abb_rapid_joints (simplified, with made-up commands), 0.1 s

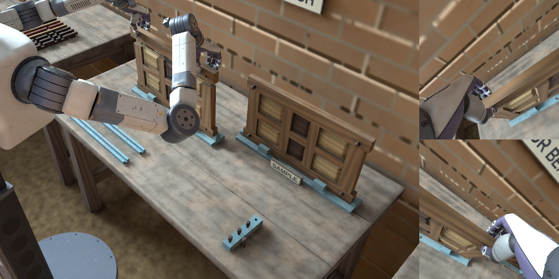R joints 50 40 -30 99 35 -95 39, 619 -299 304, -3 0 -100, 98 -22 -2, 20, tips 15 29 124, 20 64 125, 5 64 125, -13 64 122, -28 63 109. L joints 76 18 -65 72 50 -75 35, 700 55 308, -2 0 -100, -97 23 2, 20, tips 15 -28 124, 20 -62 125, 4 -63 126, -13 -63 121, -28 -62 109. Torso joints 740. Base. Camera -447 -1008 1098, 63 41 -66, 55 -84 1
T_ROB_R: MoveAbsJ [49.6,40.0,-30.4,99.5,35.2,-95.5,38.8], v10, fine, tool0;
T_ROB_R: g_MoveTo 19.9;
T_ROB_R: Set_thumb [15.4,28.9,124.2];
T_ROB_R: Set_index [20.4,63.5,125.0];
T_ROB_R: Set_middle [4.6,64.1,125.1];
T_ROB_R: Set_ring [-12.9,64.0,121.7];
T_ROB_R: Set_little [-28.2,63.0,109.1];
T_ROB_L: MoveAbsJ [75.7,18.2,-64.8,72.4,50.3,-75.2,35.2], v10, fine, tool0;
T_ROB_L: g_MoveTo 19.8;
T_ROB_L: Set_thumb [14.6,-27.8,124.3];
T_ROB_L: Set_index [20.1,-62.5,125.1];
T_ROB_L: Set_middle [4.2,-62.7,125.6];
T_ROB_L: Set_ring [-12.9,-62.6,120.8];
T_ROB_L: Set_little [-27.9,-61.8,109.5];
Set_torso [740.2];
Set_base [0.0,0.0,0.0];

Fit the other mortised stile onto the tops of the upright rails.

T_ROB_R: MoveAbsJ [50.3,40.1,-30.2,100.5,35.4,-96.8,39.0], v40, fine, tool0;
T_ROB_R: g_MoveTo 5.0;
T_ROB_R: Set_thumb [19.3,61.7,110.4];
T_ROB_R: Set_index [20.0,46.9,119.1];
T_ROB_R: Set_middle [4.9,56.0,122.0];
T_ROB_R: Set_ring [-12.6,59.6,120.6];
T_ROB_R: Set_little [-27.7,59.9,108.5];
T_ROB_L: MoveAbsJ [76.1,18.7,-64.4,73.4,50.5,-76.4,35.8], v40, fine, tool0;
T_ROB_L: g_MoveTo 5.2;
T_ROB_L: Set_thumb [18.0,-61.7,110.3];
T_ROB_L: Set_index [20.7,-46.7,119.1];
T_ROB_L: Set_middle [4.0,-54.6,123.4];
T_ROB_L: Set_ring [-12.4,-57.3,118.9];
T_ROB_L: Set_little [-26.8,-59.5,108.8];
Set_base [0.1,-0.1,0.0];
